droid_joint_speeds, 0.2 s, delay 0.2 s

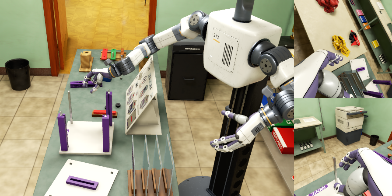R joints 28 50 -40 109 0 -88 128, 597 -383 260, 62 1 -78, 17 -98 12, 40, tips 15 19 124, 24 74 125, 6 74 125, -10 40 66, -21 39 60. L joints -8 57 37 124 85 -79 89, 455 351 463, 31 -87 -40, -72 -48 50, 96, tips 15 12 123, 21 -106 124, 4 -106 125, -13 -107 122, -28 -104 102. Torso joints 861. Base. Camera 1145 944 1134, -47 -70 -54, -85 53 5

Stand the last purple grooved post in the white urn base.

[-0.25, 0.17, 0.34, -0.27, 0.29, 0.03, 0.17, 0.58, 0.000, 0.000, 0.000, 0.000, 0.000, 0.000, 0.000, 0.000, 0.000, 0.000, 0.000, 0.000, 0.000, 0.000, 0.000, -0.16, -0.19, 0.16, 0.07, -0.13, -0.01, -0.23, 0.00, 0.000, 0.000, 0.000, 0.000, 0.000, 0.000, 0.000, 0.000, 0.000, 0.000, 0.000, 0.000, 0.000, 0.000, 0.000, 0.000, 0.000, 0.000, 0.00]
